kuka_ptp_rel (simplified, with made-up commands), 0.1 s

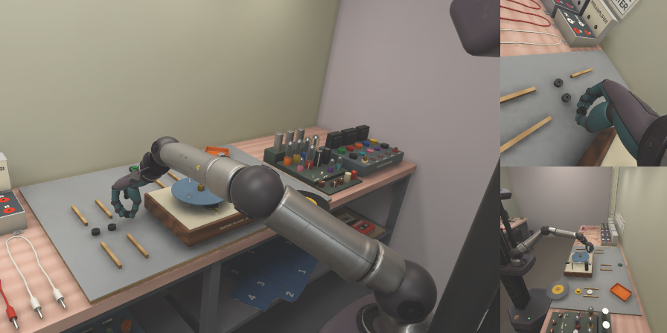R joints -40 63 -55 55 -108 -52 137, 736 258 54, 0 0 -100, 86 51 0, 13, tips 15 32 124, 23 59 125, 6 62 125, -10 43 56, -22 42 51. Torso joints 596. Base. Camera -126 645 637, 65 -64 -41, -66 -74 11

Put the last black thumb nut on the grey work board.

PTP_REL {A1 0.08, A2 0.41, A3 0.46, A4 0.28, A5 0.34, A6 0.66, A7 -0.52}
GRIP(0.0)
